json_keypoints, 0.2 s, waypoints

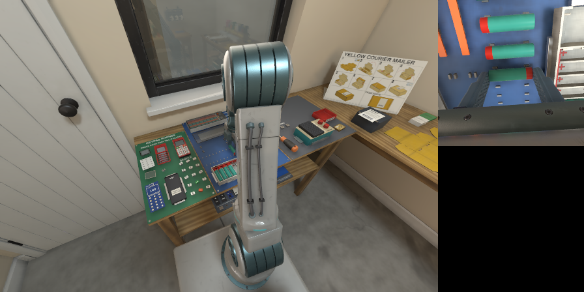R 459 -135 26, 0 0 -100, -100 -9 0, 64. Base. Camera -2 121 586, 64 -25 -72, -37 -93 0
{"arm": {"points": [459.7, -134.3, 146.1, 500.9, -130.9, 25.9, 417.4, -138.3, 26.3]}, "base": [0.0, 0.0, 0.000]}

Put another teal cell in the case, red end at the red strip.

{"arm": {"points": [459.7, -134.3, 150.0, 495.5, -131.3, 29.9, 423.0, -137.8, 30.2]}, "base": [0.1, 0.0, 0.000]}
